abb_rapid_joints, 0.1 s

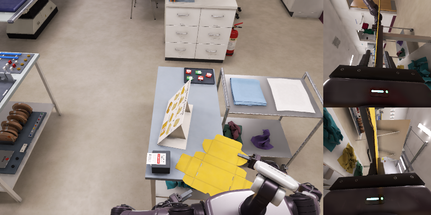R joints 29 43 -62 47 5 65 -40, 578 -259 822, 54 84 0, 0 0 100, 3. L joints 29 56 -106 90 46 39 -39, 356 106 821, 44 -90 0, 1 0 -100, 40. Torso joints 759. Base. Camera -214 333 2181, 68 -7 -73, -9 -100 1
T_ROB_R: MoveAbsJ [28.8,42.6,-61.5,46.8,5.4,65.2,-40.3], vmax, fine, tool0;
T_ROB_R: g_MoveTo 2.5;
T_ROB_L: MoveAbsJ [29.3,56.3,-106.0,89.8,45.8,39.3,-38.6], vmax, fine, tool0;
T_ROB_L: g_MoveTo 40.3;
Set_torso [758.6];
Set_base [0.0,0.0,0.0];

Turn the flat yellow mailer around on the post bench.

T_ROB_R: MoveAbsJ [28.9,42.6,-61.5,46.7,5.4,65.2,-40.3], vmax, fine, tool0;
T_ROB_R: g_MoveTo 0.5;
T_ROB_L: MoveAbsJ [29.9,55.0,-105.8,89.8,44.8,38.1,-39.0], vmax, fine, tool0;
Set_base [0.0,0.2,0.0];
